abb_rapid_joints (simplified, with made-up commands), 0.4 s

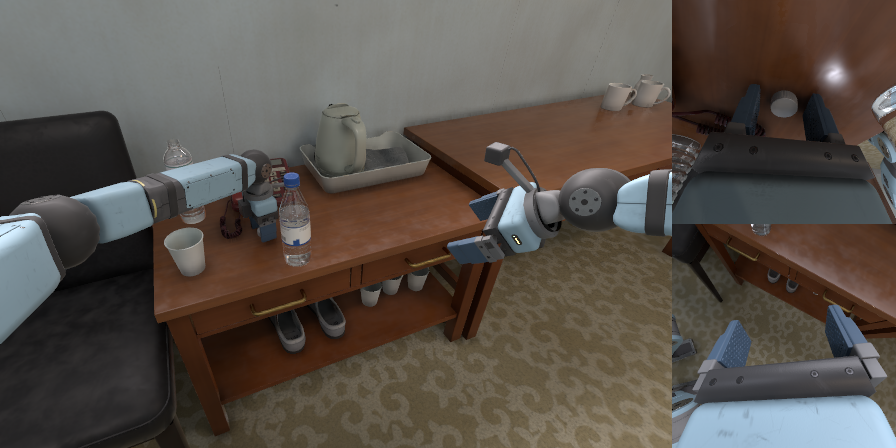R joints 105 24 -119 94 -60 18 -35, 656 7 772, 26 72 -64, 97 -17 19, 94. L joints 68 39 -74 51 75 -81 156, 755 479 575, 0 0 -100, -58 -82 0, 55. Torso joints 27. Camera 149 33 1113, 75 31 -58, 38 -93 0
T_ROB_R: MoveAbsJ [105.1,24.2,-118.9,94.1,-60.3,17.9,-34.7], v10, fine, tool0;
T_ROB_R: g_MoveTo 94.0;
T_ROB_L: MoveAbsJ [67.6,39.0,-74.0,51.2,75.4,-80.6,155.7], v10, fine, tool0;
T_ROB_L: g_MoveTo 54.7;
Set_torso [26.9];

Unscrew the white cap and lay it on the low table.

T_ROB_R: MoveAbsJ [105.1,24.2,-118.9,94.2,-60.3,17.9,-34.6], v10, fine, tool0;
T_ROB_L: MoveAbsJ [68.1,39.9,-73.7,52.9,75.1,-81.3,156.5], v20, fine, tool0;
T_ROB_L: g_MoveTo 55.0;
